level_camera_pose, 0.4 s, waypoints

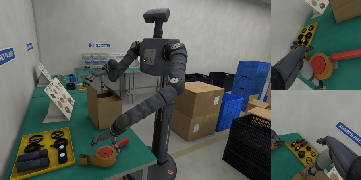R -252 296 947, -23 92 -32, -62 -39 -68, 96, tips 15 -15 121, 21 107 124, 4 109 124, -12 110 121, -28 107 100. L -125 550 683, 0 100 0, 92 0 -38, 96, tips 15 26 116, 21 -119 116, 4 -120 117, -12 -120 114, -28 -117 93. Base. Camera 625, 1 30 95, 100 -5 0
R437574487477592468438461432096t500500500i500500500m500500500r500500500l500500500 L469637421500600500592500462096t500500500i500500500m500500500r500500500l500500500 B500500500

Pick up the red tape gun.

Rt500499500i500502499 L469647421500600500592500462096m500501500r499500500l500499499
